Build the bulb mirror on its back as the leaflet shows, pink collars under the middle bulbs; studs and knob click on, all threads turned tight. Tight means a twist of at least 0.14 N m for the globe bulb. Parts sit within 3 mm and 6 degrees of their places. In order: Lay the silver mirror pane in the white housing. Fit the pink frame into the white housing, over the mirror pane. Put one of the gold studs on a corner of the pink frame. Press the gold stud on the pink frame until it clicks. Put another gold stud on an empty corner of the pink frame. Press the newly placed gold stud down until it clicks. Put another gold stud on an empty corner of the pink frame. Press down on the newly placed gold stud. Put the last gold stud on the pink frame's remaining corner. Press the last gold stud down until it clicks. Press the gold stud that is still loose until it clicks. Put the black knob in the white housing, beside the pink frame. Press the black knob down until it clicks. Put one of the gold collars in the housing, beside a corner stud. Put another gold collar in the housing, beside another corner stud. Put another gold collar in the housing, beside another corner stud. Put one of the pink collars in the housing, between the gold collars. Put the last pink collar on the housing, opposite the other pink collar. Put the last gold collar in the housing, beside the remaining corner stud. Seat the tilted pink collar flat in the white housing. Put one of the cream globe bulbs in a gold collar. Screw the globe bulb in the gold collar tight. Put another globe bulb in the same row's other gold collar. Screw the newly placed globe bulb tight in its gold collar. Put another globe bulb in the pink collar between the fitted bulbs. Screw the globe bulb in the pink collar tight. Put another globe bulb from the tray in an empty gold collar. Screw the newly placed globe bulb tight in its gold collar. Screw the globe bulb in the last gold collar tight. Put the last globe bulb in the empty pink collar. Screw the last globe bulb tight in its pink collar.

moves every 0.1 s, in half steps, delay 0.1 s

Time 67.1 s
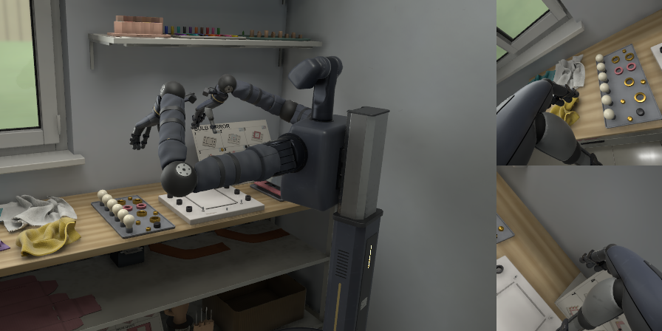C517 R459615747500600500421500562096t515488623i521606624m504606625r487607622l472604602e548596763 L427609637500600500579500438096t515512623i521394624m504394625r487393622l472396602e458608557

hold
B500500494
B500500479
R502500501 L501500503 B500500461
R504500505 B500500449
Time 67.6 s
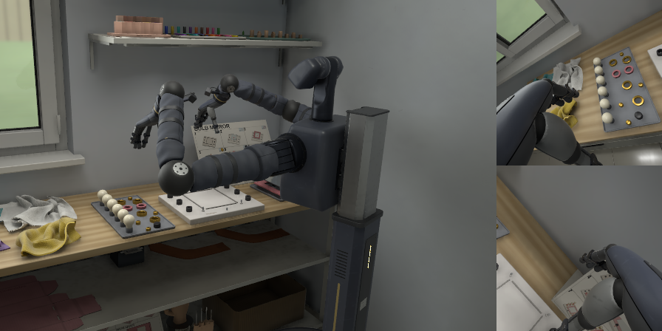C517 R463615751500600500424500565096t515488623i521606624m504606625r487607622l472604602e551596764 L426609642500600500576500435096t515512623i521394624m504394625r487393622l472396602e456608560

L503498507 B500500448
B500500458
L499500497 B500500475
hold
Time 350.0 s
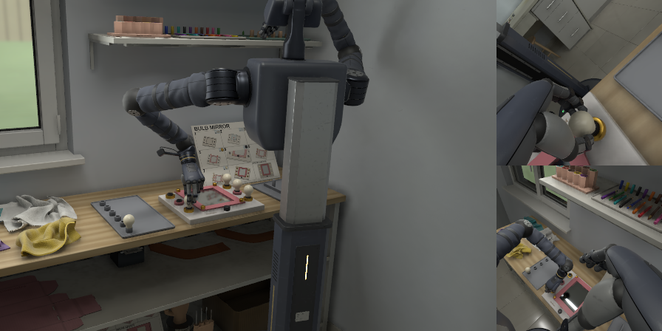C517 R525516703474587458415500553096t515488623i521606624m504606625r487607622l472604602e601535744 L450672692500600500470500595030t516475624i524431625m506431625r490459557l478459551e408577666

L501500498500612500500t500490498i499504499m500505498e535492561
L501500498500612500500t500490498
L500498500499592502500t500495499i500502499m500502499
L500498500499554502500t500499500i501500500m500500501r500501500
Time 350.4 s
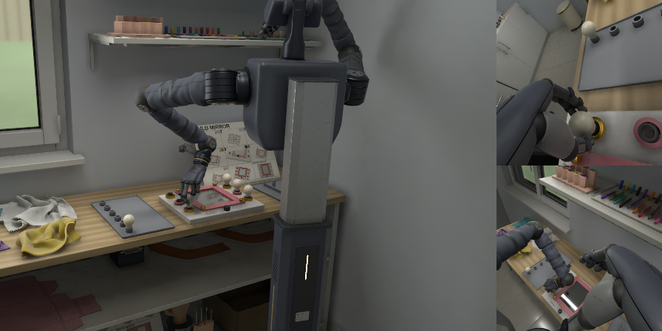C517 R525516703474587458415500553096t515488623i521606624m504606625r487607622l472604602e601535744 L451672692500600500551500586030t516476624i524431625m506431625r490457556l478458551e415575679

L500500500500498500500t500501500i500499500m500499500
L498500499500436500500t500503500i500497500m500497500
L499500497500400500500t500504500i499496500m500496499
L501500498500388500500t500504500i500495500m500496500r500501502l500501501e469504451
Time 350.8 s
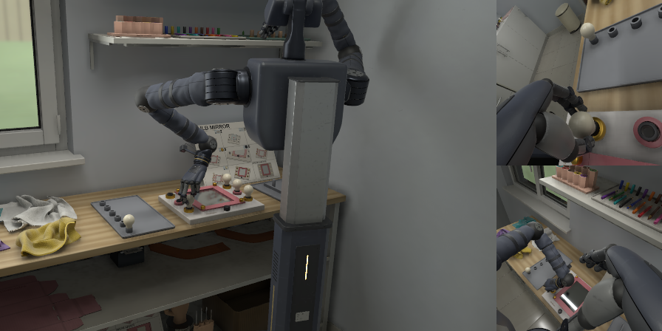C517 R525516703474587458415500553096t515488623i521606624m504606625r487607622l472604602e601535744 L450672692500600500536500593035t515479624i524429625m506428626r490458556l478458551e415576679

L500500500500386500500m500497500r500503503l501503503
L499500502501386498500r500501506l501502505
L498500499501386498500e463496426
L498498499500388500500r500500503l500500502
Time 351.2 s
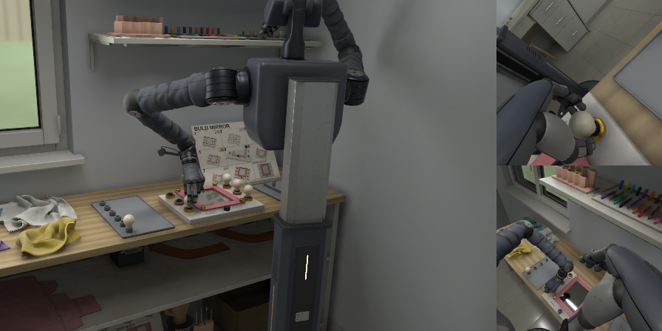C517 R525516703474587458415500553096t515488623i521606624m504606625r487607622l472604602e601535744 L450672692500600500453500588042t515482624i524424625m506425625r490460561l479461555e408577667

L500498500500388500500r500500502l500500503
L501500498503386499500r500500502l500500504e472486408
L501500498503386499500t500495500i500505500m500505500r500500503
L501500498501386498500
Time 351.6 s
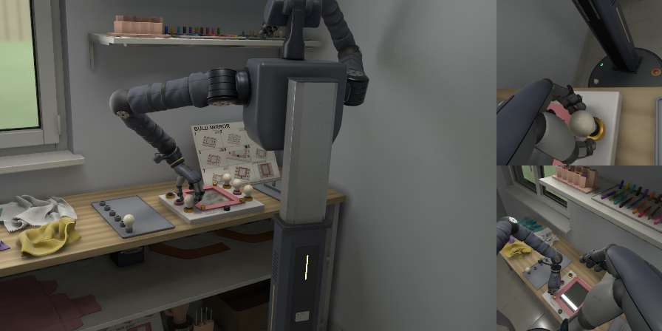C517 R525516703474587458415500553096t515488623i521606624m504606625r487607622l472604602e601535744 L450672692499600500402500522042t515482624i524424625m506425625r490460564l478461559e401575649

L501498498501408498500t500495500i500505500m500505500
L500498500503444499500i499501500
L500500500502498501500t501487497i499506499m500507498r500499499l501500498e499494502
L500500500500562500500t502476492i498512497m499512495r500500497e505508545
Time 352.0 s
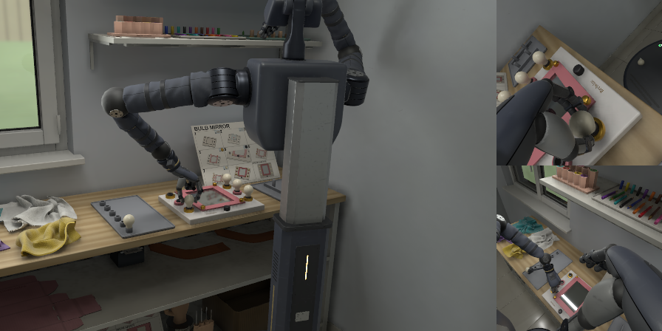C517 R525516703474587458415500553096t515488623i521606624m504606625r487607622l472604602e601535744 L450672692500600500405500468033t515477625i524429625m506429626r490460566l478461560e399572635

L501500503500602500500t502472490i498515496m499515494l501500497
L502500501500612500500t501476492i499513497m500513495r500500497
L502498501500614500500i499513497m500513496r500500497l501500497e522514591
L503498499500614500500t500478493r500500497
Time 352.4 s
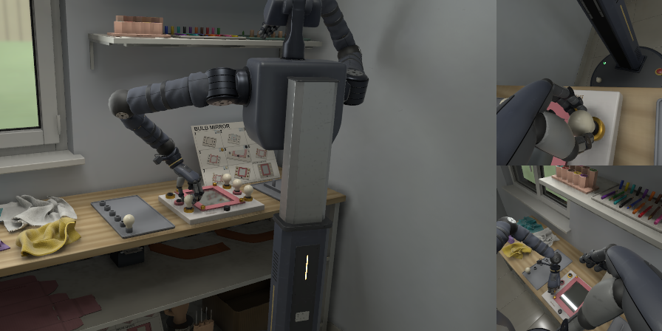C517 R524516703474587458415500553096t515488623i521606624m504606625r487607622l472604602e601535744 L450673692500600501408500539028t516474624i524431625m506430625r490460562l479461557e401576647

L503498499499614502500t500481495i498510498m500511497r500500497l500500498
L503498499499614502500t499485496i499507498m500508497r500500497l500500498e534502582
L501498498499614502500t499488497i499505499m501506498l500500498
L501498498499614502500t498491498i499504499m501504499r499499498l500499498e535494569
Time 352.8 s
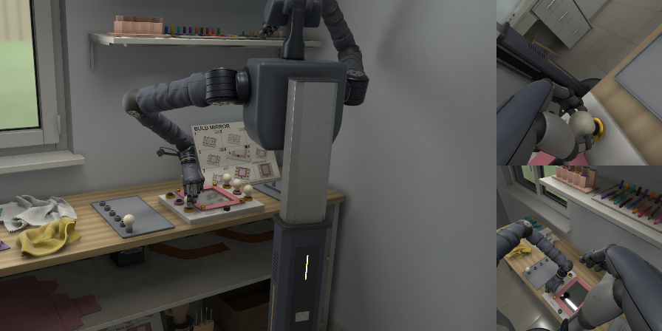C517 R525516703474587458415500553096t515488623i521606624m504606625r487607622l472604602e601535744 L450672692501600500470500595029t516475624i524431625m506431625r491460559l479461554e408577666

L501498498499614502500t499493499i499503500
L501500498500612500500m500504499l500499499
L501498498500592500500t500496499i500502499m500502499e524490538
L501498498499556502500t500499500i500500499m499500500r501501501l500501501
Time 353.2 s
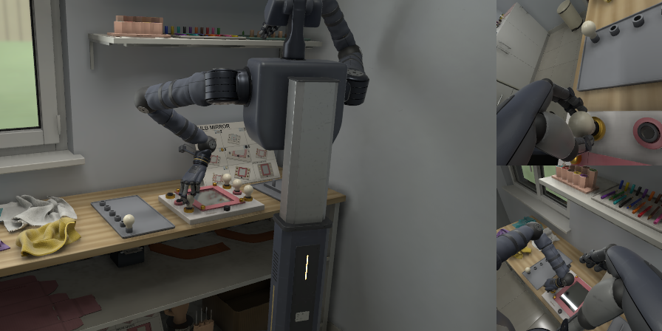C517 R525516703474587458415500553096t515488623i521606624m504606625r487607622l472604602e601535744 L450673692501600500551500586030t515476624i523431626m506431625r490459557l478460552e415576678

L500500500499500502500t500501500i500498500m500498500
L500500500500436500500t500502500i500497500m500497500
L499500497500398500500t500503500i500496500m500496500
L498500499500388500500t500504500i500496500m500496500r499500501l501500501e469506451
